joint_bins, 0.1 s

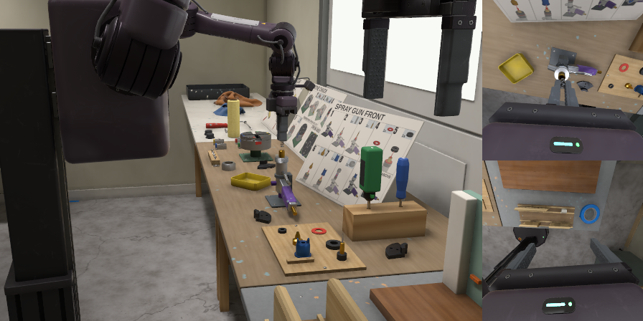R joints 159 -3 105 104 52 63 155, 304 -529 442, 0 0 -100, 0 -100 0, 110. L joints 114 53 -123 84 -78 16 118, 528 370 202, 0 -1 -100, -1 -100 1, 8. Torso joints 818. Base. Camera 7 -950 505, 28 93 -26, 96 -29 -1

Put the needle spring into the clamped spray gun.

128 128 128 128 128 128 128 255 128 128 128 128 128 128 128 14 128 128 128 128
